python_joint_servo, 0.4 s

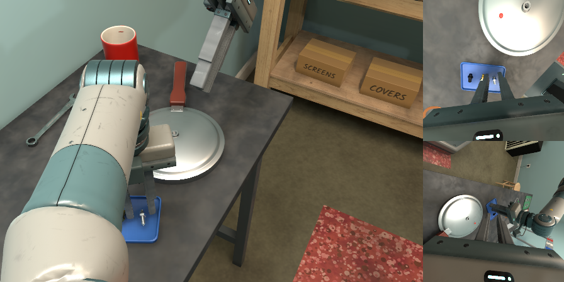R joints 69 41 -60 92 -71 70 -137, 652 -94 178, 0 76 -66, 0 66 76, 20. L joints 85 20 -97 80 -93 81 13, 675 82 24, 0 0 -100, -74 -68 0, 26. Torso joints 663. Camera 400 364 599, 31 -61 -73, -88 -47 2
right.servo_j([1.197, 0.714, -1.054, 1.602, -1.242, 1.221, -2.392])
right.gripper.move(0.020)
left.servo_j([1.482, 0.346, -1.688, 1.395, -1.626, 1.412, 0.230])
left.gripper.move(0.026)
torso.move(0.663)

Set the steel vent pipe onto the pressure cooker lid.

left.servo_j([1.471, 0.347, -1.690, 1.392, -1.632, 1.403, 0.237])
